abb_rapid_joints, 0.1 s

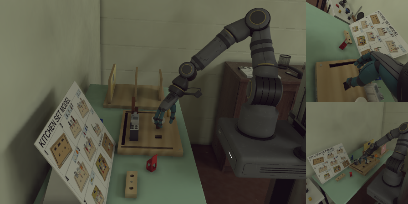R joints 98 35 76 135 -3 19 -64, 392 -55 92, 0 -1 -100, 80 60 0, 42, tips 13 12 105, 18 66 106, 4 67 105. Torso joints 541. Base. Camera 502 931 621, -5 -91 -41, -100 3 6
MoveAbsJ [97.9,35.4,76.2,135.0,-3.1,18.6,-64.1], vmax, fine, tool0;
g_MoveTo 42.1;
Set_thumb [13.0,11.6,104.7];
Set_index [17.8,66.0,105.7];
Set_middle [3.9,66.5,105.4];
Set_torso [541.2];
Set_base [0.0,0.0,0.0];

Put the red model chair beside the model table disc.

MoveAbsJ [83.5,33.3,73.0,133.7,-1.8,14.8,-58.8], vmax, fine, tool0;
g_MoveTo 37.7;
Set_thumb [12.0,11.6,104.7];
Set_index [17.9,65.0,105.7];
Set_middle [3.9,65.5,105.4];
Set_base [0.1,0.0,0.0];
